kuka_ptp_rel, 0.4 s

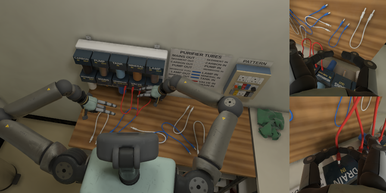R joints 103 25 -112 91 -44 10 74, 622 -1 206, 19 43 -88, 1 90 44, 0, tips 0 -9 129, 23 77 145, 0 9 131, -23 78 146. L joints 127 74 -123 127 -63 16 57, 447 267 252, 14 -37 -92, 0 93 -37, 17, tips 0 18 129, 23 -102 129, 0 -17 130, -23 -102 129. Torso joints 775. Base. Camera -131 -68 1329, 56 8 -83, 16 -99 2

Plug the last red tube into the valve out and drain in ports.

R: PTP_REL {A1 0.68, A2 0.29, A3 -0.19, A4 -0.82, A5 0.18, A6 1.45, A7 -3.12}
R: GRIP(0.0)
L: GRIP(17.7)
